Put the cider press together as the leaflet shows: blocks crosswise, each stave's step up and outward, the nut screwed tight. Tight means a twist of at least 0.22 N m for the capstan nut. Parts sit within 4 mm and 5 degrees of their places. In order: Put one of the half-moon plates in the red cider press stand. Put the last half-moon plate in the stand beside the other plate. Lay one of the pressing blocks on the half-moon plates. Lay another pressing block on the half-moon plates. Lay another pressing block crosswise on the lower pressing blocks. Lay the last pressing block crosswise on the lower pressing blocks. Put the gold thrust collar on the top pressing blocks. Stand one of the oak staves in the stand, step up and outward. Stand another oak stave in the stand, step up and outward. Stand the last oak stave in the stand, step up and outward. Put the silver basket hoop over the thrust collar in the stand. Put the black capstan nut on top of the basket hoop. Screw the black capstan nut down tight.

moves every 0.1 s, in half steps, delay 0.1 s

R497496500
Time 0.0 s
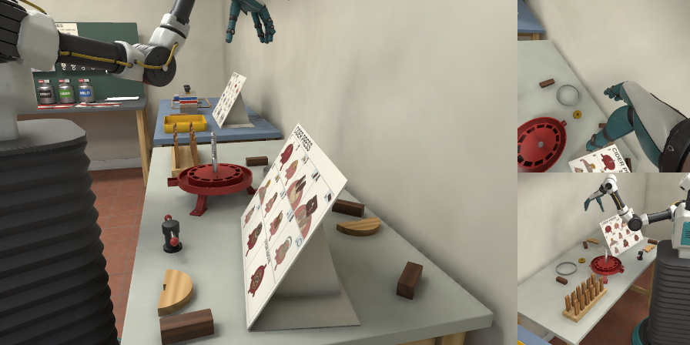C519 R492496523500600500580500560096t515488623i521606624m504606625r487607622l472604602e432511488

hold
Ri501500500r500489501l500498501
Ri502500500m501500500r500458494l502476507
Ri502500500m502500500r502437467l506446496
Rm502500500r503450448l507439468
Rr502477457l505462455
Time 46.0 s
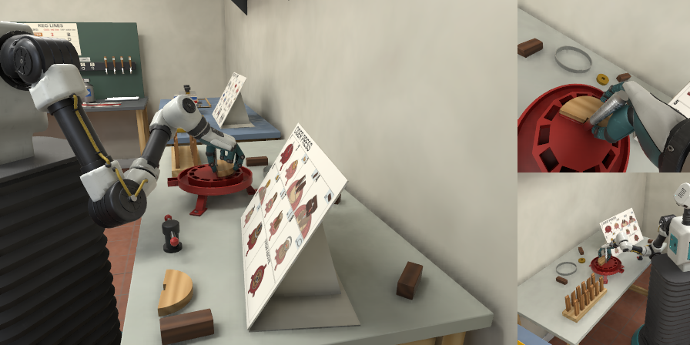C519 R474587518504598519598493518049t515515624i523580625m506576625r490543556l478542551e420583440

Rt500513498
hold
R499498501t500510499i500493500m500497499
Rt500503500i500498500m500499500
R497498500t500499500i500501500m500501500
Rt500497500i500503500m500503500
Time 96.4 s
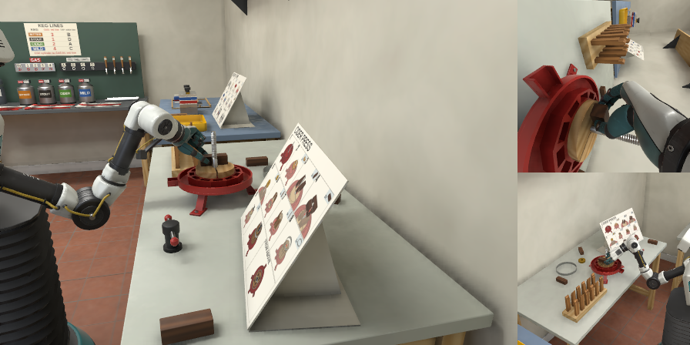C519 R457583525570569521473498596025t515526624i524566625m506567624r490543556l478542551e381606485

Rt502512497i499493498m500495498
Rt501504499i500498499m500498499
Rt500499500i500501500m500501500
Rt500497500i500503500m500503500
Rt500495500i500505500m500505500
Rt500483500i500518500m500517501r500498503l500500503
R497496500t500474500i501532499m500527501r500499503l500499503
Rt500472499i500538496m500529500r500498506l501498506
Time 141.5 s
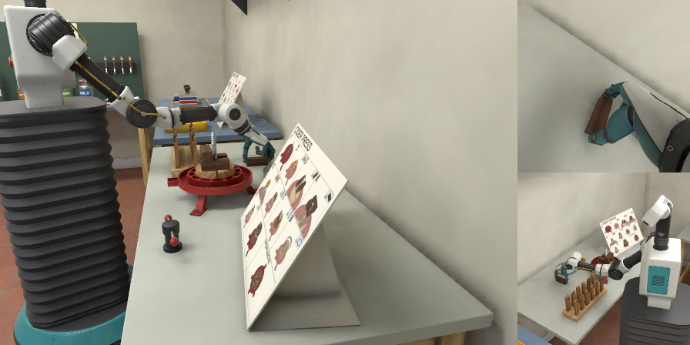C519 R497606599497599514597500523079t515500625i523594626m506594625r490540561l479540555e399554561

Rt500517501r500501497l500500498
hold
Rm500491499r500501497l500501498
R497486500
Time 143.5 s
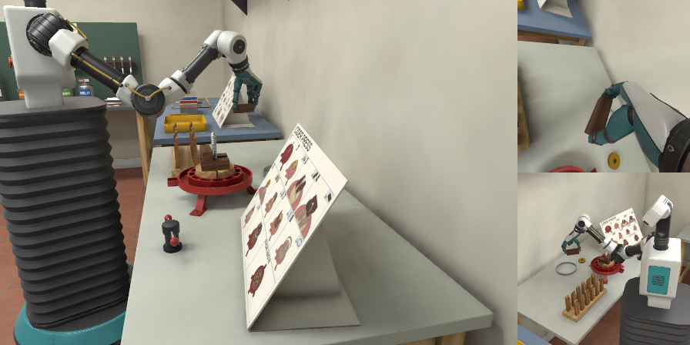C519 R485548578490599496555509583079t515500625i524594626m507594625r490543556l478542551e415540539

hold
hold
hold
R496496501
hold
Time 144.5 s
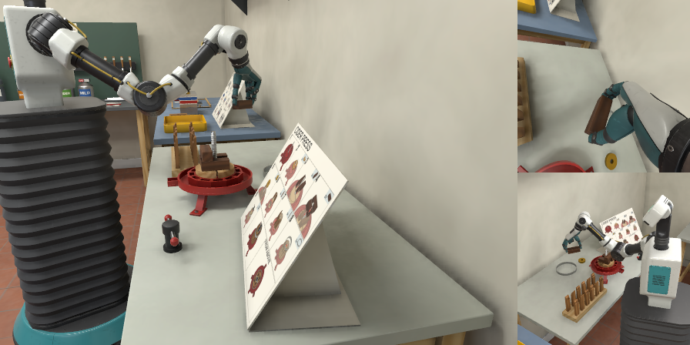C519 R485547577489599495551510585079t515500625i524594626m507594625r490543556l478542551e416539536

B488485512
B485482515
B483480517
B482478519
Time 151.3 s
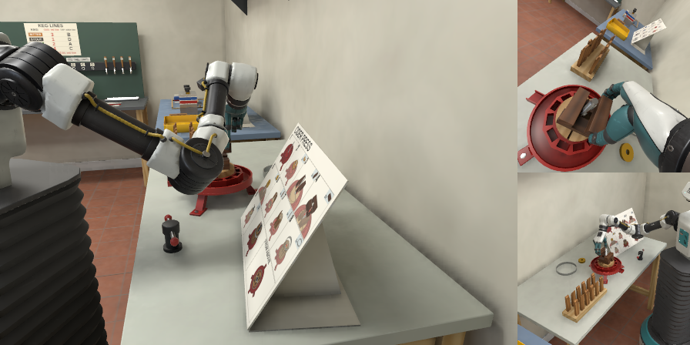C519 R473569522487599497476500597079t515500624i523594626m506594626r490543556l478542551e465559435

hold
R493510498
R490522498497500500500
R490526498
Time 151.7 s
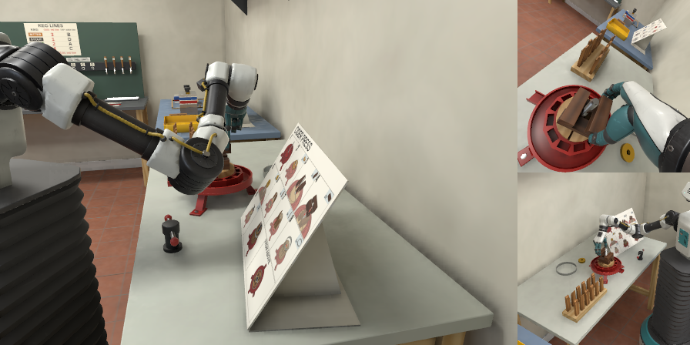C519 R472571522487599496476500597079t515500624i523594626m506594626r490543556l478542551e465561434

R494518500
R496510498
hold
hold
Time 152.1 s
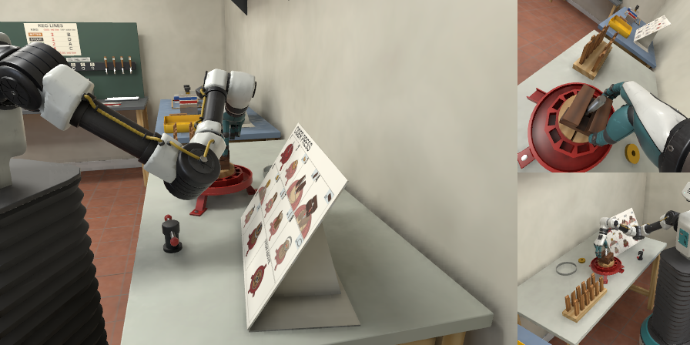C519 R472574522487599496476501597079t515499624i523594626m506593625r490543556l478542551e464562434

hold
Rt500508501i500497500m500495500
Rt500501500i500501500m500500501
Rt500498500i500502500m500502500
Rt500496500i500504500m500504500
Rt500496500i500504500m500504499
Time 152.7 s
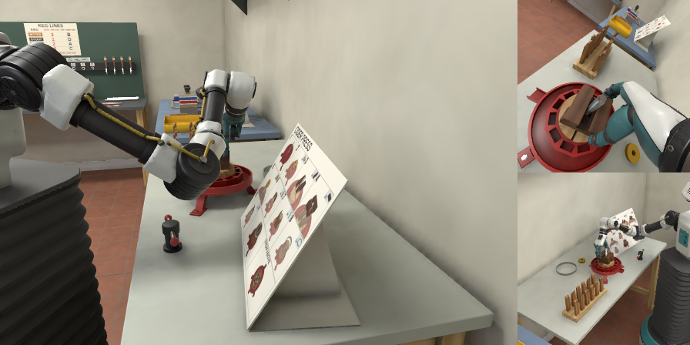C519 R472575522487599495476501597085t515497624i523596625m506596626r490543556l478542551e464562434

Rm500504500
Rr500499502l501498504
Rr500498506l500499503
Rr500498504l501498504
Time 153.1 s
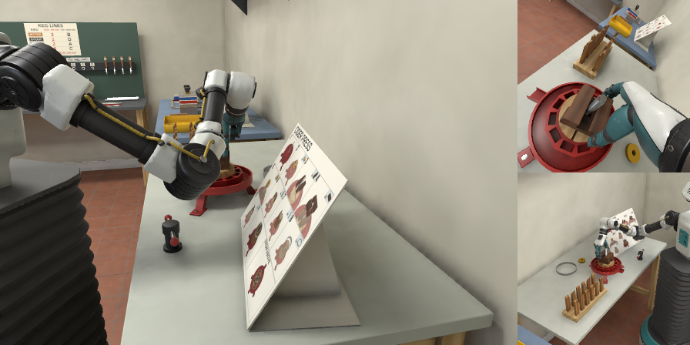C519 R472575522487599495476501597091t515494624i523600625m506600626r490543557l478540553e464562434

Ri500501500r500498506l500499504
R497486500r500499505l501499504
R500470500l500500503
R507462502501502499500
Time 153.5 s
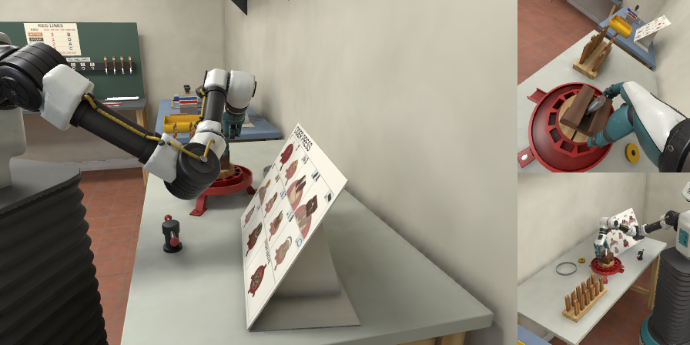C519 R472572522487599495476501597092t515494624i524601625m506600626r490540565l479539558e464561434

R518470502501506499500r500500501l500500501
R538492505500512497500
R561518509500518494500
R577540512502524493500
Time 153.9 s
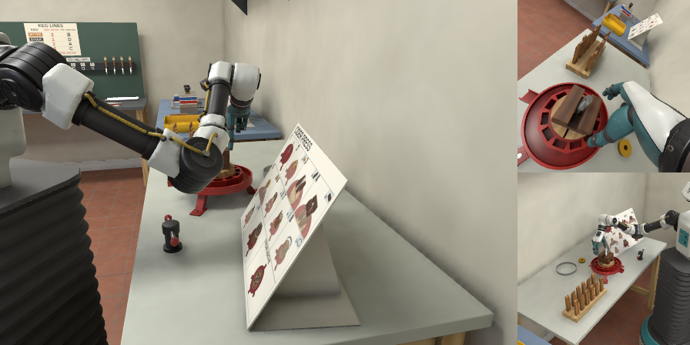C519 R480571524488599497484501599092t515494624i524601625m506600626r490540566l478539559e465559436

R586552515502528493500
R589560515502528493500
R589562515502528490500
R590564514502528490500
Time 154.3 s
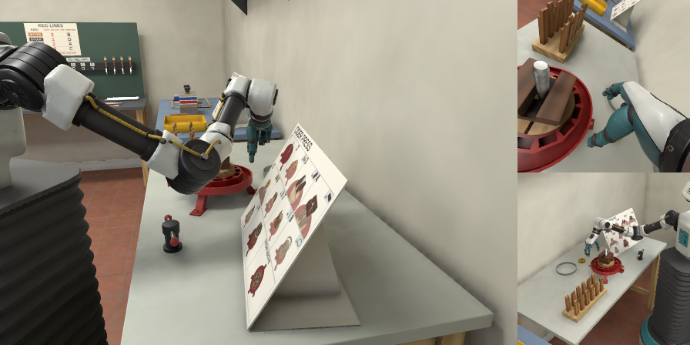C519 R496581527491600499501501600092t515494624i524601625m506600626r490540566l478539559e463561439

R587564514500528489500t500499500
R585566514499528490500
R579564513500526492500
R565554510500520492500
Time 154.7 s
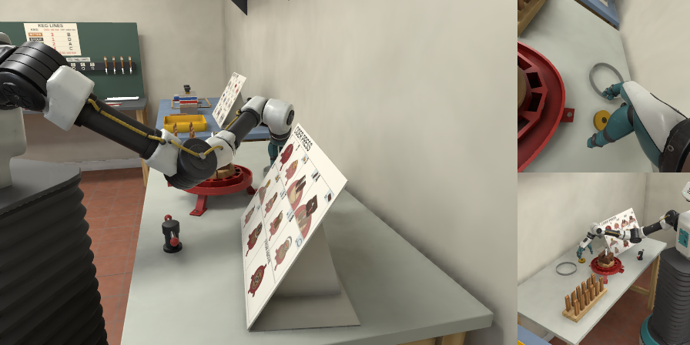C519 R517597530497600500523501597093t515493624i523601625m506600626r490540566l478539559e460561450

R542542507500514494500
R523524503500508494500
R508510500
hold
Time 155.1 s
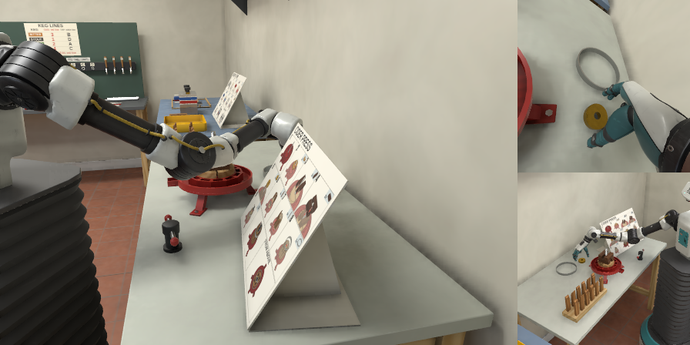C519 R524604531500600500529500596093t515493624i524601625m506600626r490540566l478539559e459560455

R496496498
R496494498500500500500
hold
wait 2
R497508500t500506500i500494500m501495500
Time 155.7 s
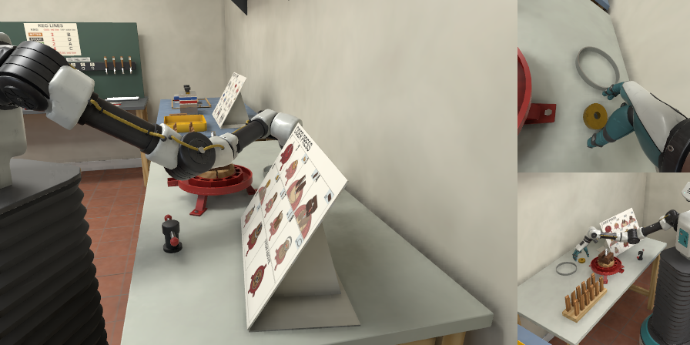C519 R523604531500600500529500596093t515493624i524601625m506600626r490540566l478539559e458560455

R496518498t500512500i500488500m501489500
R496522498t500512500i500489500m500489500
R497516497t500511500i500489500m500489500
R499508499t500511500i500489500m500488500
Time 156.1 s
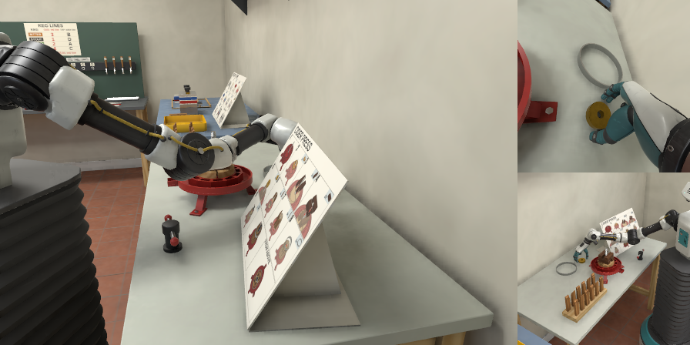C519 R523608531500600500529500596067t515506625i523587626m506588626r490540566l478539559e458560455

R497500497t500512500i500489500m500488500
Rt501500500i501500500m500499500
R496496498500502500500t501506500i500498500m500497499r500500499l500500499
Rt501515498i499494499m500493498r500500497l501500498
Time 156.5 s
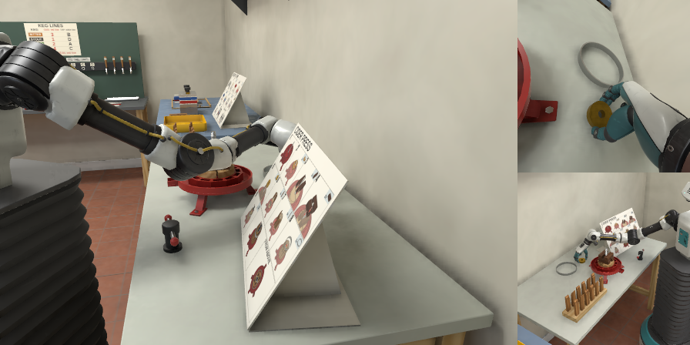C519 R523609531500600500529500596054t515512625i524580626m506581626r490540566l478539559e458560455

Rt501523496i499489498m500489497l501500497
Rr500500497
Rt502523495i499488498m500486497r500500497l501501497
hold
Rr500500497l500500498
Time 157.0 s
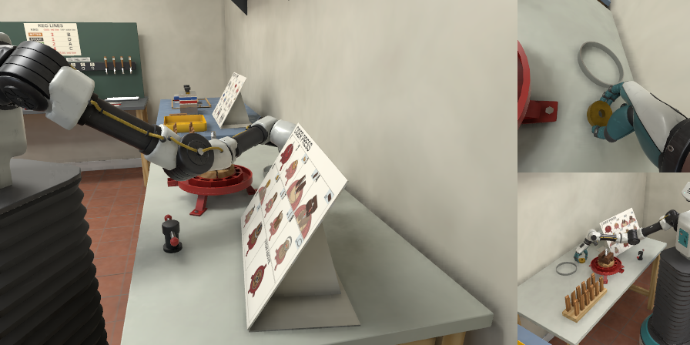C519 R523609531500600500530500595048t515516624i524578625m506580625r490540561l479540555e457561455

R497494497l500500498
Rr500501497l500500498
hold
hold
Rr499501498l500501499
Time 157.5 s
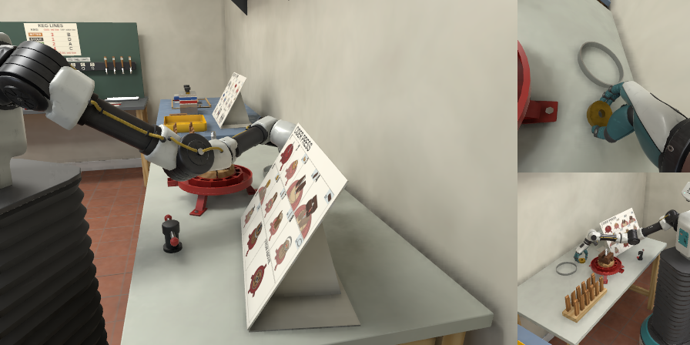C519 R523609531500600500530500595048t515515624i524578625m507579625r490541557l479540552e457561455

R497492497
R496476498
R492454497501498499500r500501499l500501499
R476428495501492499500
R456412492500488500500
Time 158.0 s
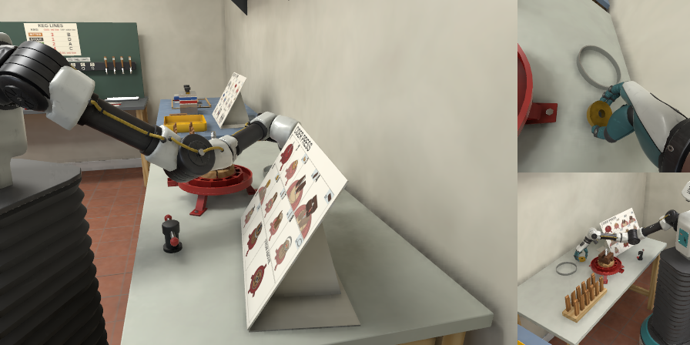C519 R522602531500600500528500596048t515515624i524578625m507579625r490542556l478541551e459561452

R439408489500484500500
R430408487500480500500
R424410487499478501500
R421410487500478503500
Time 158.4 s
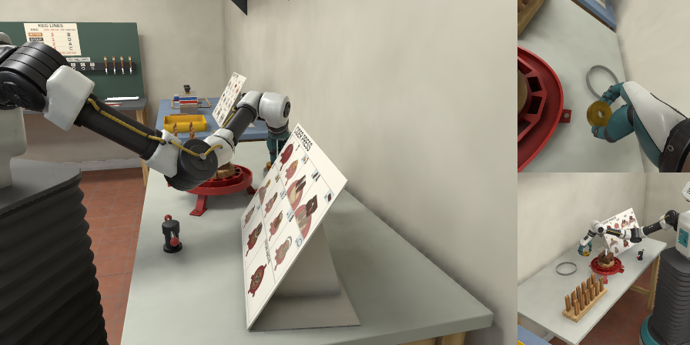C519 R509584529501600500515500599048t516515624i524578625m507579625r490543556l478542551e462562444

R421414487500478503500
R421414487500476503500
R420412485499476501500
R420414485500478500500
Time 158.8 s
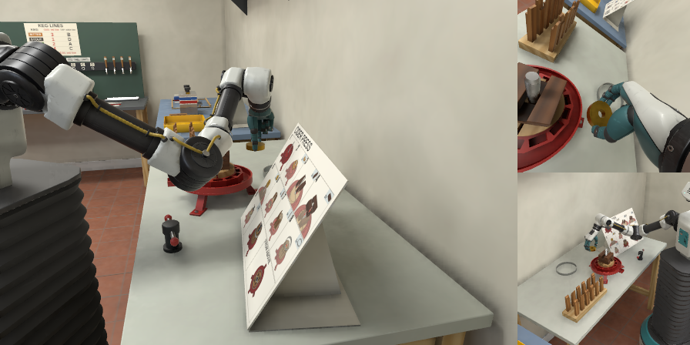C519 R493568526500600500499500600048t516515624i524578625m507579625r490543556l478542551e465559439

R417418485501478501500
R413426484500478503500
R409446482499478501500
R410468481500482500500
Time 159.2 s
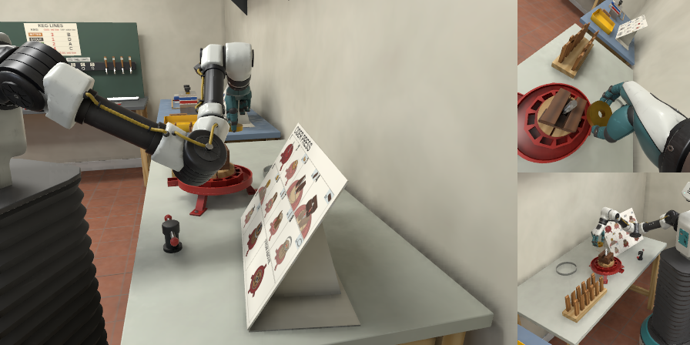C519 R478555523500600500486500599048t516515624i524578625m507579625r490543556l478542551e467556439

R430492484500488500500
R454506489499492501500
R476506495
R492500500
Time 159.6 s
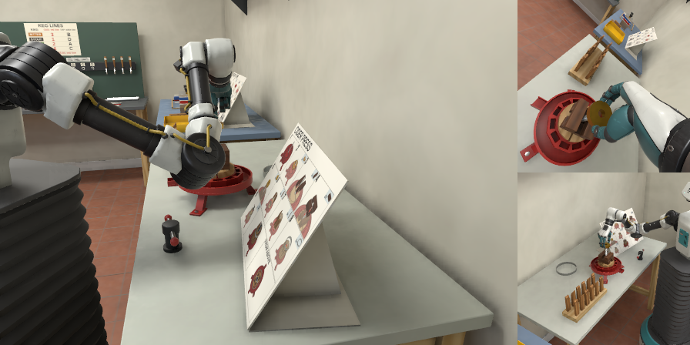C519 R466555520501600500478501597048t516515624i524578625m507579625r490543556l478542551e466558437

Rt500523495
hold
hold
hold
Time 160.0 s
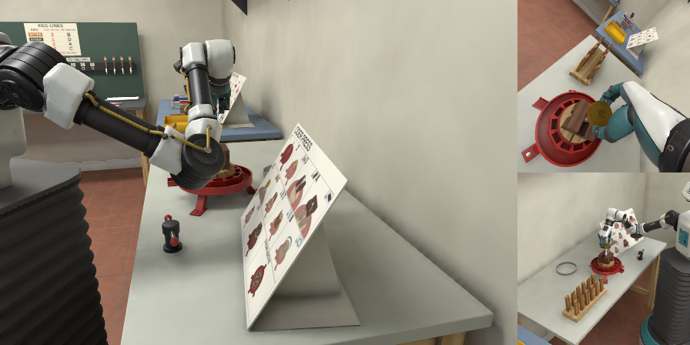C519 R466555520500600500478500597048t515515624i524578625m507579625r490543556l478542551e466558437

R497502500501500499500
R496508501
R497514500501500499500
R497516500
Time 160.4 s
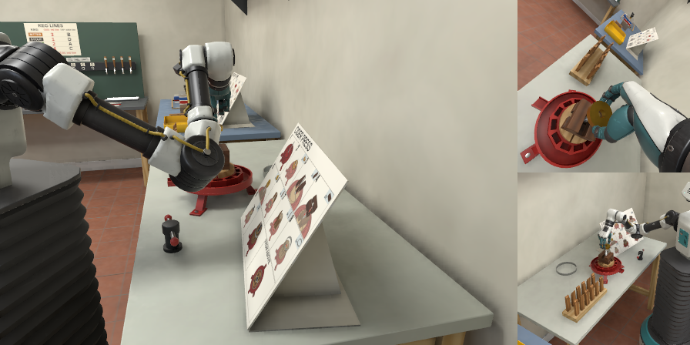C519 R466557521501600500478500597048t515515624i524578625m507579625r490543556l478542551e465559436

R497524500
R496534498
R496540498
R499538499
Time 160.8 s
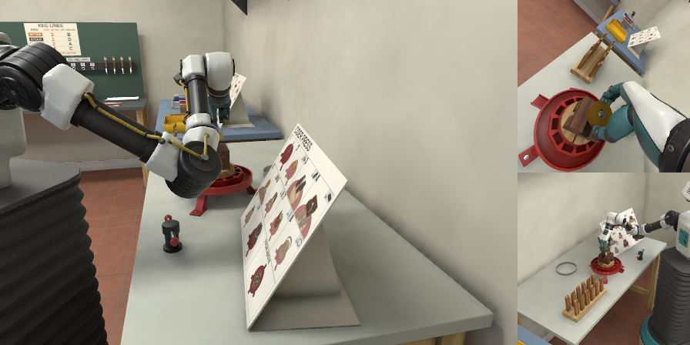C519 R466565521501600500478500597048t515515624i524578625m507579625r490543556l478542551e464562432

R497528500
R497518500
hold
Rt502523496m499487497
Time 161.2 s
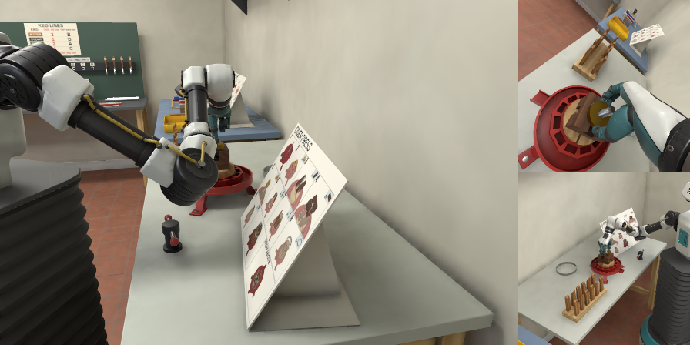C519 R466570521501600501478500597048t515515624i524578625m507579625r490543556l478542551e463564431

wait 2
R497498500t501512499i500494500m500494499
Rt499500500i499500500m501501500
Rt500498500i500502500m501503500
Rt500496500i500504500m501505500
Rt500493500i500507500m501507500r500499502l500499501
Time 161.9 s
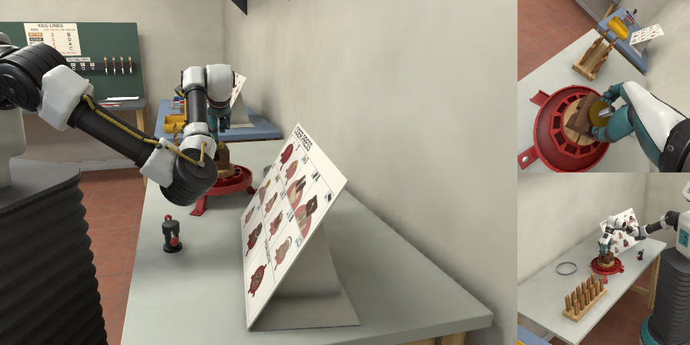C519 R466570521501600501478500597052t514513624i524579625m506581625r490543556l478542551e463564431

Ri500508500m500508500r500498506l501497503
Rt500497500i500508500m500507500r500499505l501498505
Rm500505500r500499503
Ri499500500r500500502l500500502
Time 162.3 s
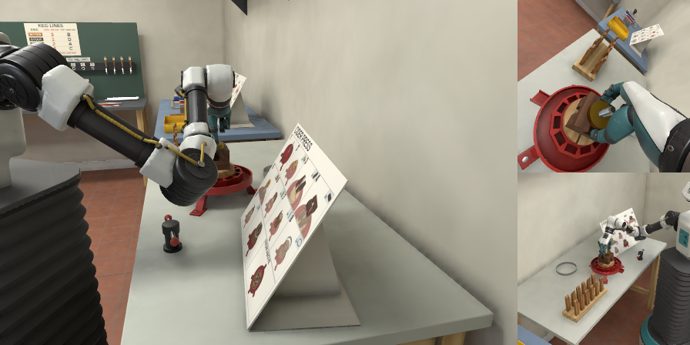C519 R466570521501600501478500597066t514507624i524588625m506588625r490541561l479539555e463564431

Rt501501500i500497500r500500502l500500502
R497488500m500501500r500500502
R497470500m500500501r500500502l500500502
R496456501500504500500m500496500r500500502l500500502
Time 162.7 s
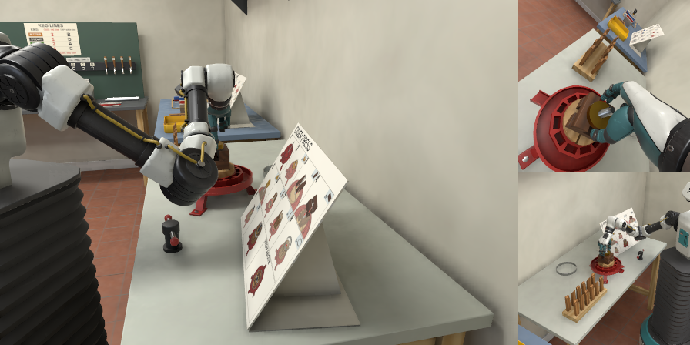C519 R466568521501600501478500597066t515508624i524586625m506590625r490541563l478539557e463563432

R491458505500512500500r500500502
R487470512499522501500m500497500r500500502l501500502
R483480519500530503500
R480486522500538503500
